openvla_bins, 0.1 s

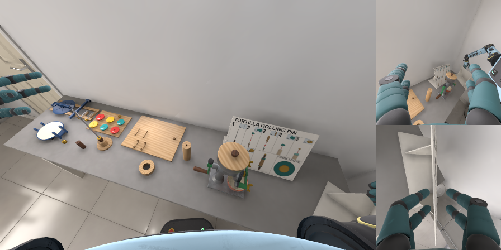R 683 269 473, 34 82 46, 60 19 -78, 32, tips 18 -24 131, 19 23 131, -19 24 131, -19 -24 131. L -369 -79 328, 91 -27 30, 40 54 -74, 112, tips 19 66 131, 19 -66 131, -19 -66 131, -19 66 131. Base. Camera 1623, 0 -61 -79

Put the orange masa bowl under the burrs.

128 133 134 128 128 128 73 128 128 128 128 128 128 128 128 128 128 128 128 128 128 128 128 128 128 255 128 128 128 128 128 128 128 128 128 128 128 128 128 128 128
